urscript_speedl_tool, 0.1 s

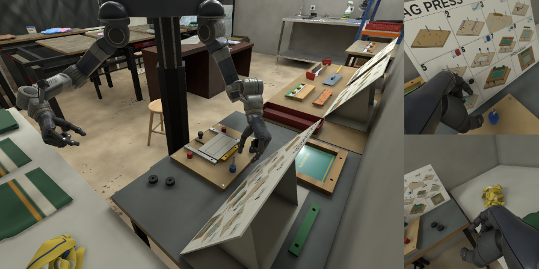R -433 421 583, 82 57 7, 8 0 -100, 25, tips 15 19 124, 15 74 125, 7 44 74, -10 40 66, -22 39 60. L 147 469 543, -38 89 -27, -57 1 82, 28, tips 15 -17 125, 15 -77 125, 6 -43 74, -10 -40 66, -22 -39 60. Base. Camera 561, -1 58 82, 100 1 0

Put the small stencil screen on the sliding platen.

speedl(in_tool([0.000, 0.000, 0.000, 0.00, 0.00, 0.00]), a=5) # right
rq_move(190) # right
set_thumb([0.000, 0.000, 0.000]) # right
set_index([0.000, 0.000, 0.000]) # right
set_middle([0.000, 0.000, 0.000]) # right
set_ring([0.000, 0.000, 0.000]) # right
set_little([0.000, 0.000, 0.000]) # right
speedl(in_tool([0.000, 0.000, 0.000, 0.00, 0.00, 0.00]), a=5) # left
rq_move(173) # left
set_thumb([0.001, 0.031, 0.000]) # left
set_index([0.011, -0.040, 0.010]) # left
set_middle([0.000, 0.007, 0.044]) # left
set_ring([0.000, 0.000, 0.000]) # left
set_little([0.000, 0.000, 0.000]) # left
set_base([0.000, 0.000, 0.00])
